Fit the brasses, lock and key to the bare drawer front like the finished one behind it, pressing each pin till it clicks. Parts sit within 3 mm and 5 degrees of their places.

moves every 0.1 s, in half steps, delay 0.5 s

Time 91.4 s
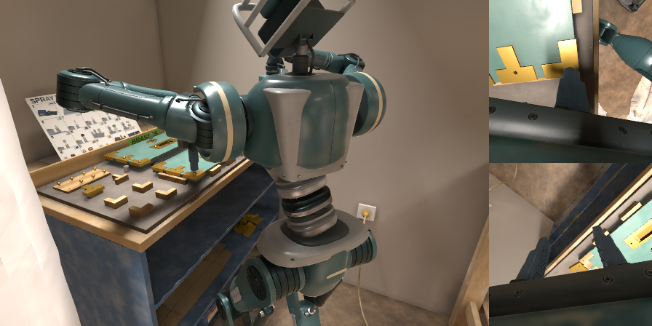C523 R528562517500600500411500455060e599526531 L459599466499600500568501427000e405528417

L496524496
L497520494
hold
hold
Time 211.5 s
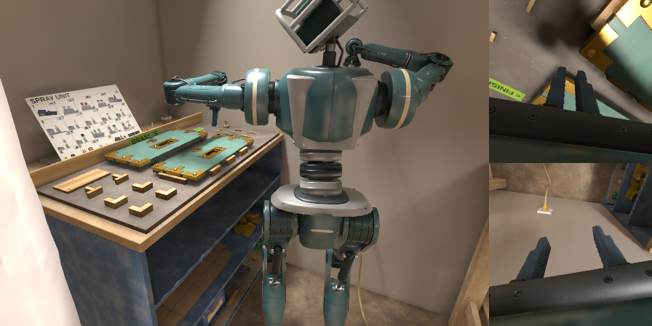C523 R608562553500600500401500512060e675526525 L465594589486599500495499400015e437545519

L521498611504526507500
L518498606504522507500
L514508578505516504500
L508518545504508503500
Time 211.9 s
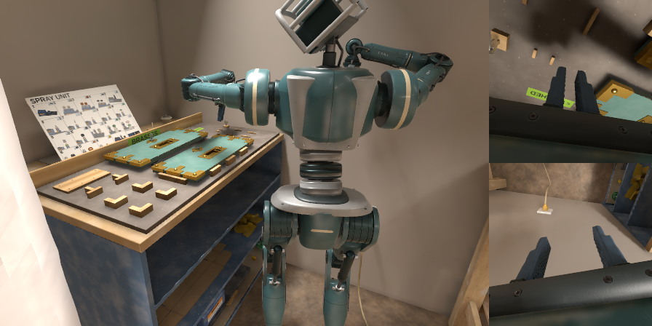C523 R608562552500600500401500512060e675526525 L470594612482598505473500404015e449545538

L499516519
L497506506
hold
hold
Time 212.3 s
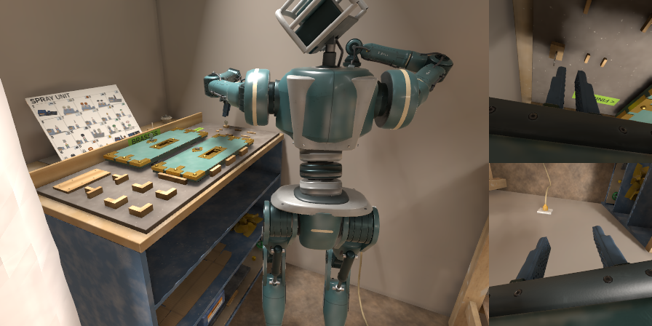C523 R608562553500600500401500512060e675526525 L475594635479597509457499410015e469544555

L501516502
L503534501501502502500
L501538502
L495530503500500500500
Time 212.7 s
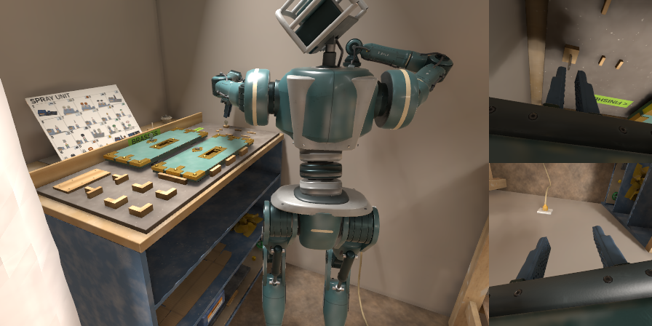C523 R608562553500600500401500512060e675526525 L476597638479597511455500411015e477545558

L495522503
L496516502
L498510501
hold
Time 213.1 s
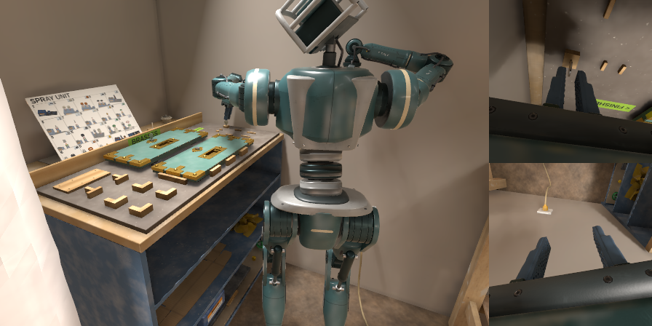C523 R608562553500600500401500512060e675526525 L476602639478597511454500411015e477547558

hold
hold
L500500500500500500485
hold
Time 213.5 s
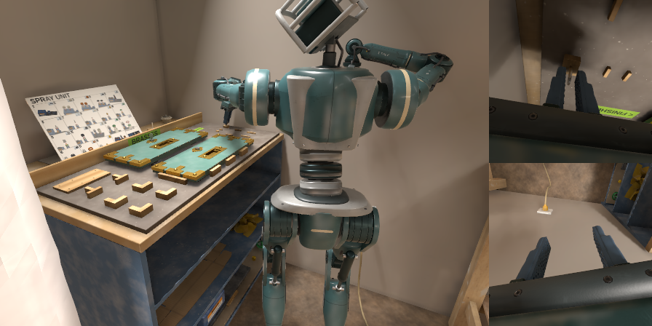C523 R608562553500600500401500512060e675526525 L475606639478597511455500411015e478549559

hold
hold
hold
hold
hold
